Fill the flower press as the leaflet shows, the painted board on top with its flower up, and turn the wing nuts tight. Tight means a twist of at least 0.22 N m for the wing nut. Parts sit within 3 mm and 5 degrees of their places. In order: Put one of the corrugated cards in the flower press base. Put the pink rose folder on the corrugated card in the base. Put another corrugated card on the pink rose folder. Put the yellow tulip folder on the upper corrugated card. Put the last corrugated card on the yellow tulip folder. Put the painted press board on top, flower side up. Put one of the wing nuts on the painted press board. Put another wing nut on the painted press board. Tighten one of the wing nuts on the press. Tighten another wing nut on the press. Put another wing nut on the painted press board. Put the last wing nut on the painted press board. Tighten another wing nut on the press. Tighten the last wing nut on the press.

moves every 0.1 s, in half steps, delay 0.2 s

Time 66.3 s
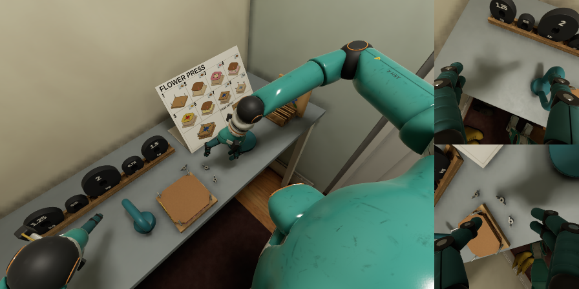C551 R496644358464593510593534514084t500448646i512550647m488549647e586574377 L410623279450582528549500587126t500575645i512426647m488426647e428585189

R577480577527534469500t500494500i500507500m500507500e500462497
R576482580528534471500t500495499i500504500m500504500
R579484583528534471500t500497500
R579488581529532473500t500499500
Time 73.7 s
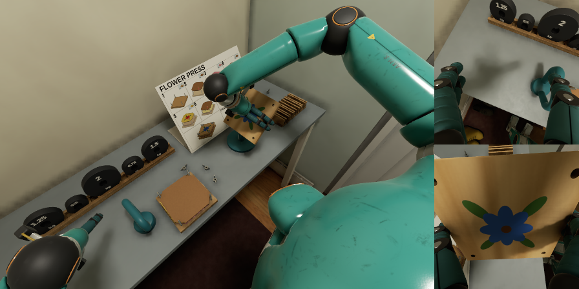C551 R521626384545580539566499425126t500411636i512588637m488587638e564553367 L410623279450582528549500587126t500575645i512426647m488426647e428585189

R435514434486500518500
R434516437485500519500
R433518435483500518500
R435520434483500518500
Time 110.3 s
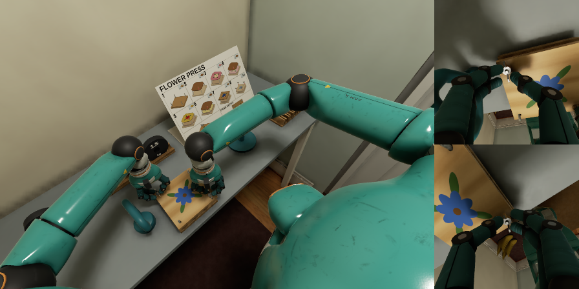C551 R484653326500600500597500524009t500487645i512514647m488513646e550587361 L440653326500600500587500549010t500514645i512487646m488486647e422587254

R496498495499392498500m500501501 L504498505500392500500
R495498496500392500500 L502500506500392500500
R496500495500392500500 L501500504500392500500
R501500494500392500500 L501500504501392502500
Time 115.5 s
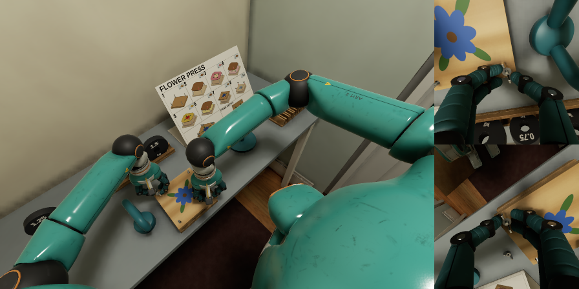C551 R484656323500600500401500487012t500485646i512514647m488514646e548584360 L439656329500600500408500461012t500515645i512486647m488486647e423592256

R494502502500618500500m500499500e499518496 L506500501500618500500
R495500504500616500500 L506500498500616500500
R496500505500616500500 L505500496500616500500
R496500505500616500500m500498500 L505500496500616500500i500502500
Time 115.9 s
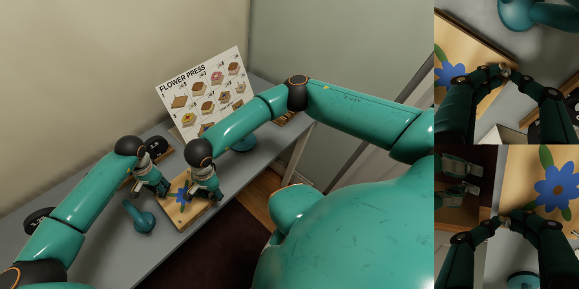C551 R483656323500600500424500565013t500484646i512514647m488515646e548587360 L440656329500600500409500542013t500516645i512485647m488486647e423590256

R496502505500614500500t500502499 L504500495498616501500
R499500506500614500500 L501500494498616501500
R499500506501616502500 L501502494499616498500t500499500i500502499
R502500506501618502500t500502499 L498500494499616498500
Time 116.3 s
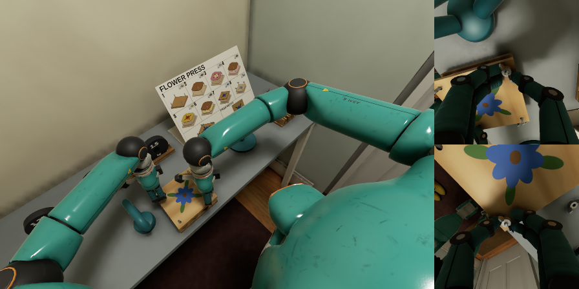C551 R483656324500600500499500600013t500484646i512514647m488514647e548589359 L441656328500600500473500596013t500516645i512485647m488486647e423589256

R502500506500618500500 L498500494500618500500
R504500505500616500500m500498500 L496502495500616500500t500498500i500502499
R504500505500616500500t500503499 L495502496500614500500
R505500504500616500500 L493500498500616500500i500503499
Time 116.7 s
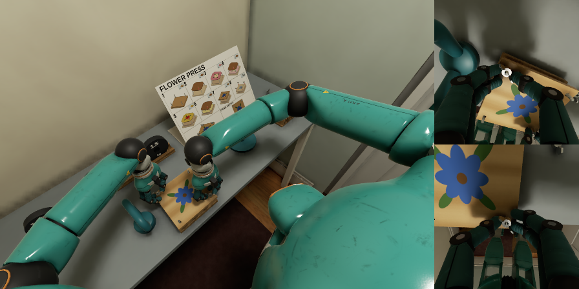C551 R483656325500600500576500565013t500484645i512514647m488514647e549592360 L441656327500600500556500583013t500516646i512485647m488486647e422587255

R507500502500608500500e507522500 L494500499500610500500
R504500502500568500500 L497500500500568500500
R501502502500526500500
Rm500498499 L500500500500504500500
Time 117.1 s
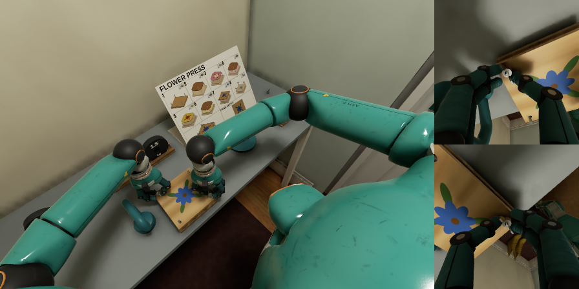C551 R484656326500600500600500491012t500485645i512514647m488514647e551595360 L440657326500600500598500518012t500515646i512486646m488486647e422586254

R500500500
Rt500502500
R500498500500492500500 L500498500500492500500t500498499
R498490501500456500500 L501490502500456500500
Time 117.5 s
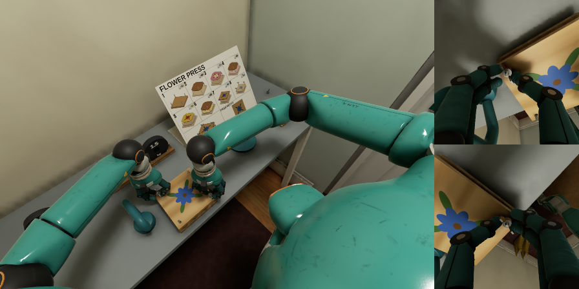C551 R484656326500600500599500487012t500485645i512514647m488514647e551596360 L440656326500600500599500513012t500515646i512486646m488486647e422586254

R496480501500416500500 L504480502500416500500e501488504
R494474499500398500500m500500499 L505476504500398500500i500501500
R495478496500394500500t500499500m500501500 L505478504500394500500t500501500i500499501
R496488495500392500500 L505488504500392500500i500498501
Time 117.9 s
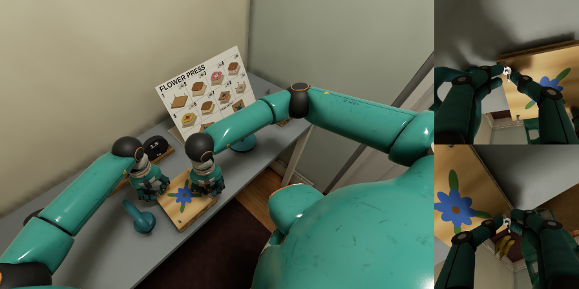C551 R484653326500600500596500528010t500486645i512514647m488513646e550593360 L440653327500600500585500552010t500514645i512488646m488486647e422585254

R496496495500392500500 L502494506500392500500
R498500497500392500500t500499500 L501500504500392500500i500499500
R496498495500392500500 L499502506500392500500
R499500496500394500500 L499500506500394500500
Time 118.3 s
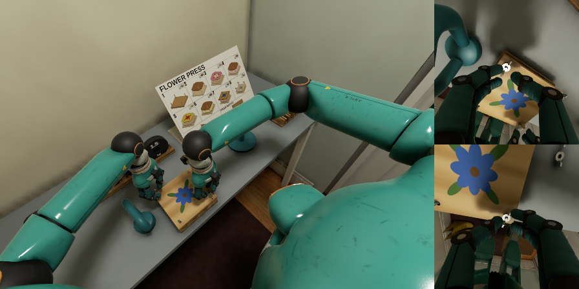C551 R483651325500600500547500588011t500485645i512514647m488513646e549588360 L441651327500600500522500598011t500515645i512486647m488486647e422584255

R501500494500392500500e496498498 L499500506500392500500
R501500494500392500500 L498500504501394502500
R502500493500392500500 L497500502501394502500
R504498495500392500500 L495500504500392500500e500500503
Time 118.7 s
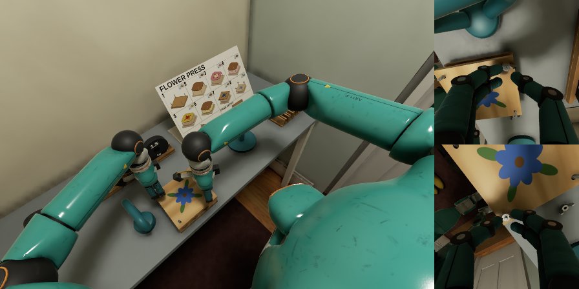C551 R483651324500600500470500595011t500485645i512514647m488513646e548586360 L441651329500600500446500584012t500515645i512486647m488486647e423586256

R505500496500394500500 L495500504500392500500
R506502498500392500500 L494500502500392500500
R504500499500392500500 L494500499500392500500
R504508499502392499500 L494508499500392500500
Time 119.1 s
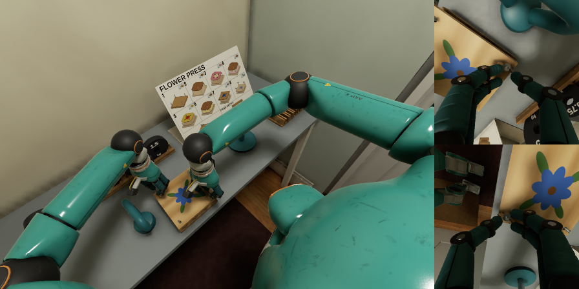C551 R484651323500600500411500545012t500485645i512514647m488513646e548585360 L440651329500600500402500520012t500515645i512486647m488486647e423587257

R504518499502402499500 L496518498501402502500
R503522500 L497524500
R500522500500504500500 L500522500500504500500
R497516500500560500500 L503516500500560500500
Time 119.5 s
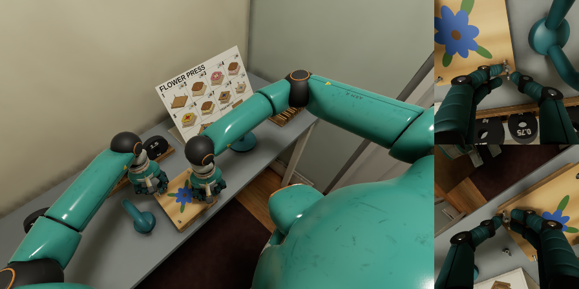C551 R485653323500600500403500474012t500485645i512514647m488513646e548584360 L439654329500600500414500450012t500515645i512486647m488486647e423589256

R496508501498598501500 L506508501500598500500
R494502502498612501500 L506502501500612500500
R495502504500616500500 L506500501499616498500
R495500504500616500500 L506500498499616498500
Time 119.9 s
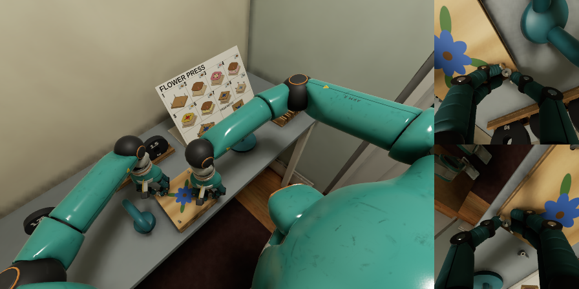C551 R484656323500600500403500523012t500484646i512514647m488514647e548587360 L440657329500600500400500497013t500516645i512485647m488486647e423590256

R495500504500618500500 L506500498500618500500
R496500505500616500500e503518498 L505500496500616500500
R498500504500616500500 L504500495500616500500t500499500i500502499
R499500506500616500500t500502500 L501500494500616500500
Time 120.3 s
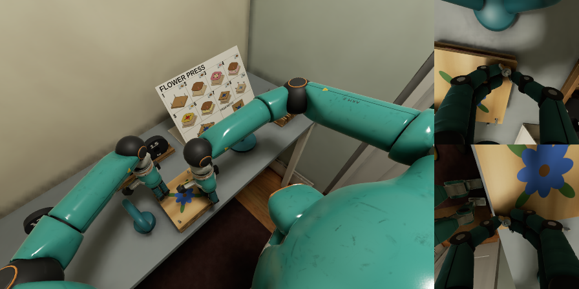C551 R483656324500600500455500589013t500484646i512514647m488515647e548589360 L441657329500600500433500574013t500516645i512485647m488486647e423589256

R499502506500616500500 L501500494500616500500
R500500507500618500500 L498500494498618501500
R502500506502616499500t500502499 L498500494498616501500
R504502505502614499500 L496500495500614500500
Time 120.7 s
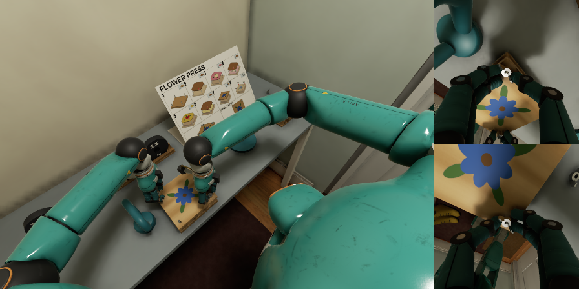C551 R483656325500600499539500592013t500484646i512514647m488515647e549592359 L441657327500600500513500599013t500516646i512485647m488486647e422587256

R504502505501614502500 L495500496499614498500t500498500i500503500e498486497
R505500504501618502500t500502499 L495500496499618498500
R505500504500610500500e508524497 L494500499500610500500
R504500502500570500500m500498500 L497502500500570500500i500503499
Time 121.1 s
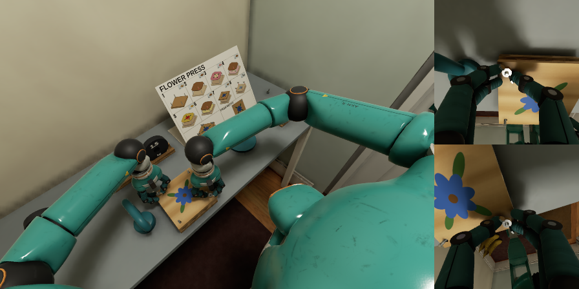C551 R484656326500600500595500532012t500485646i512514647m488515647e550595359 L441656326500600500583500555013t500516646i512485647m488486647e422585255

R501500502
Lt500497499
hold
R501498502500492500500 L500500500500492500500
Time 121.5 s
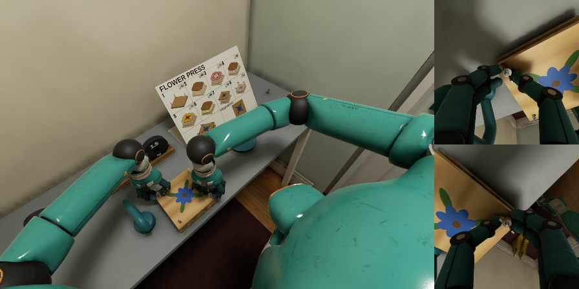C551 R484656326500600500600500490013t500484646i512514647m488515647e551599359 L440656326500600500599500517013t500516646i512486647m488486647e422584255

R498490501500452500500m500497499 L501490502500454500500t500497498i500503498
R496480501500408500500t500503499 L502480503500410500500
R495476496500388500500m500500499 L502474506501390502500
R497478492500384500500t500499500m500501500 L502478506500384500500t500501501i500500501
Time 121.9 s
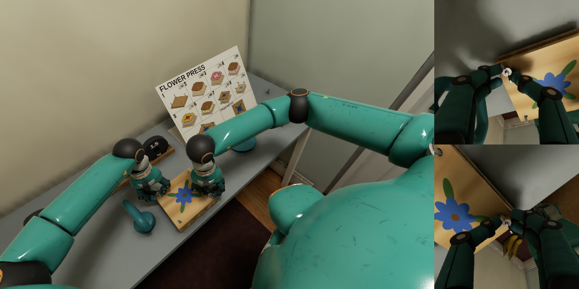C551 R484655326500600500599500514011t500485645i512514647m488513647e551597359 L440655326500600500592500539010t500514645i512487646m488486647e422584255

R501486492500384500500 L499486506500384500500t500502501i500498501
R504496495499382498500t500498501 L495496504500384500500t500502501
R503500498500384500500e500492503 L494500502500384500500
R504500499500382500500m500501500 L496500501500384500500
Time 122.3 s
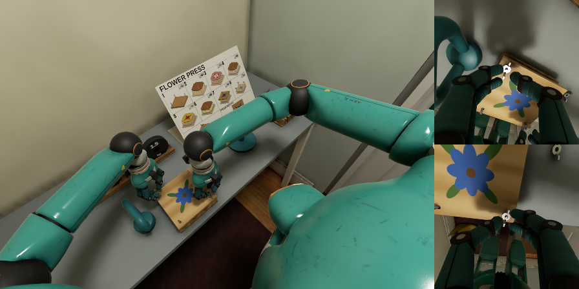C551 R484651325500600500553500585011t500485645i512514647m488513646e550591360 L440651327500600500531500595010t500514645i512487646m488486647e422584255

R506500501500382500500 L496500498500384500500e499498498
R505498504500384500500 L496500495501384502500
R504500505500384500500 L498500494501384502500
R501502504500392500500 L500502493500394500500
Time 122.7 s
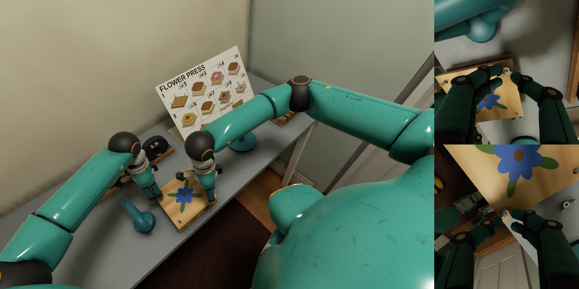C551 R485651325500600500469500595012t500485646i512514647m488514646e550588361 L439651327500600500447500585011t500515645i512486646m488486647e422584255

R501508504500432500500 L501510494500434500500
R500516503500474500500 L502518499500474500500
R500522500 L501522502
R500522500500508500500 L498522501500508500500
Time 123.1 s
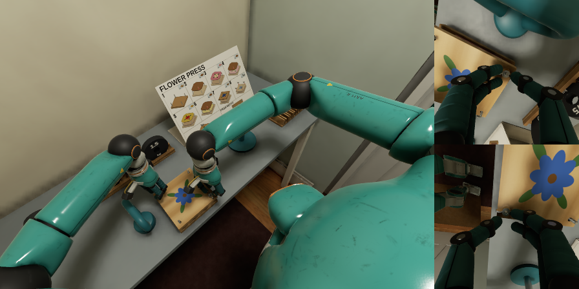C551 R485652326500600500419500559012t500485646i512514647m488514646e550586362 L439653326500600500408500539011t500515645i512486646m488486647e422585254

R502516499500548500500 L497514500500548500500
R502508496500590500500 L497508502500588500500
R504502495500608500500 L496502505500608500500
R502502493500612500500e502522496 L496502505499612498500t500501500
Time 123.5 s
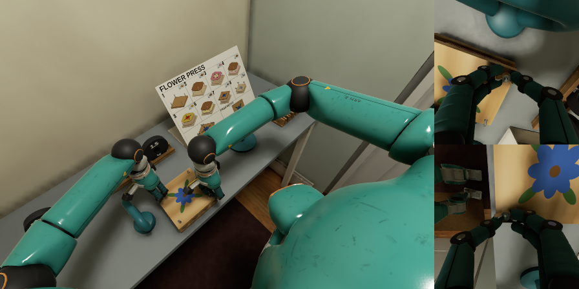C551 R485656326500600500435500576012t500485646i512514647m488514646e550589361 L439656326500600500419500558011t500515645i512486646m488486647e422587254

R501502494500612500500 L499502506497612500500
R499500496500612500500i500499500 L499502506500612500500
R498500494500614500500 L499502506500614500500m500500499
R496500495500614500500 L502502506500612500500t500501501
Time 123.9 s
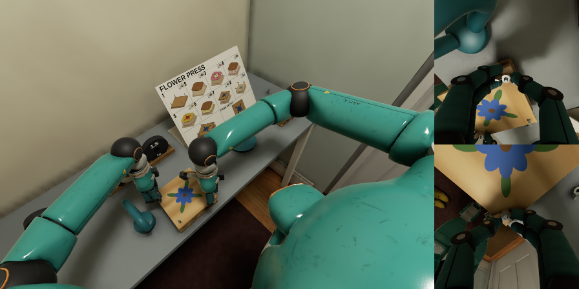C551 R486656324500600500512500599012t500485646i512515647m488514646e551593361 L438656328500600500487500599012t500515645i512486646m488486647e422586255

R495502496500612500500 L502502506500612500500
R493502498500612500500 L504502505500612500500
R493500500500614500500t500500499 L502502503500614500500
R493500500500614500500e499526488 L504502502498614501500
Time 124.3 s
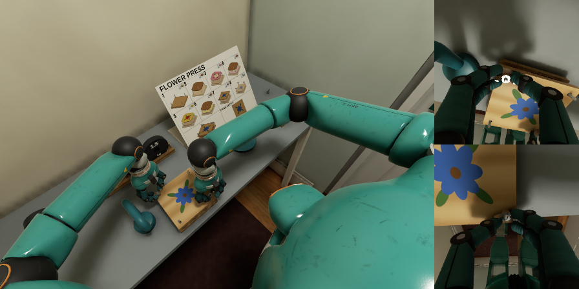C551 R485656323500600500581500558012t500485646i512515647m488514646e551596359 L439657329500600500565500576012t500515645i512486646m488486646e422586256

R492500503502614499500 L504502502498614501500
R494500505502614499500t500501500 L506502501500614500500
R495500506501616502500 L506502498500614500500m500500501
R496500508501614502500 L505500496498612501500e498488501
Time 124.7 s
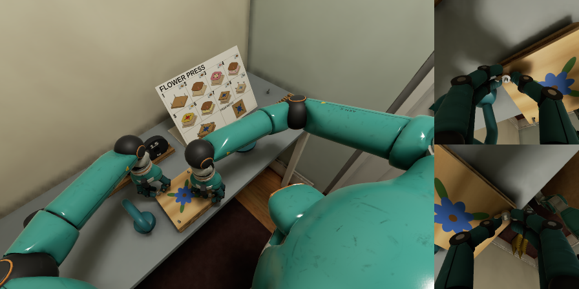C551 R484656322500600500598499480012t500484645i512514647m488514646e550601357 L440657329500600500600500504012t500515645i512486646m488486646e423585257

R497500510500598500500 L504502495498596501500
R498500511502582499500i500498499 L501502494500580500500m500501500
R500500510502572499500 L501502494499572498500
R500500510500566500500 L500502493497566500500
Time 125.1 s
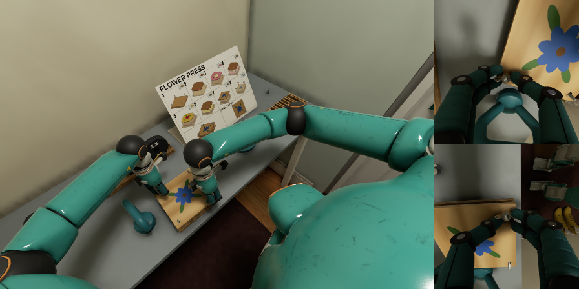C551 R483656323500600499559500419012t500486645i512515647m488514646e550605355 L441656329500600500577500436012t500515645i512486646m488485647e423583258

R503500510500544500500t500499500i500496499 L500502493498542501500
Ri500495499 L498502494498520501500t500503501
Rt500497501i500494499
Ri500493499 Lm500503499
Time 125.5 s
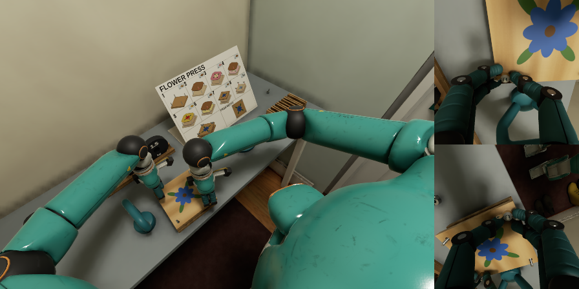C551 R482656323500600499527499404011t500487645i512517647m488514646e550608354 L441656329500600501550501414011t500514645i512486646m488485647e423583258

Rt500492501i500497498m500504500 L497502492500502500500t500507501i500496500m500499499
R503500508503496500500t500486500i500502498m500508500 L497502492500492500500t500513500i500492500m500494498
R503500508503484500500t500485500i500503498 L496502495497482500500t500515500m500493498
R503498508502472499500t500484501i500505499 L495500496497470500500t500516501m500492499
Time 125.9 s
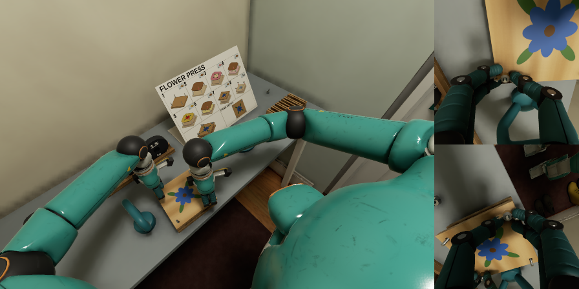C551 R482656323500600499528499404013t500486645i512516647m488516646e550608354 L441657329500600501551501414012t500514645i512485646m488484647e423583258

R502496503502464499500t500488501i500505500 L497494500500464500500t500512501m500492501
R500486500500472500500t500500501i500503501 L498486501500470500500t500500501m500497501
R500474500500486500500t500505500 L500474500500484500500t500495500m500500501
R500464500500494500500t500507500 L504462495t500493500
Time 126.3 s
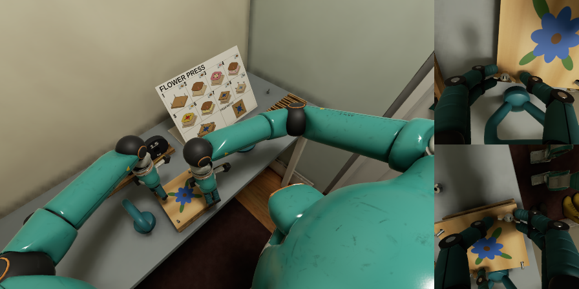C551 R483656324500600500548500412034t500470645i512521645m488522646e550606355 L441656329500600500569500428035t500530646i512479646m488477646e423583258

R502460499t500503500i500499500m500498500e494462512 L509460486i500501500m500503500
R500468500t500502500i500498500e496464511 L520468470500500500500t500497499i500502500m500501500
R500480500t500507498i500494499m500493499 L530480457t500492498i500507499m500505499
Rt500503499i500499500m500498500 L529492458t500497499i500501500m500501500
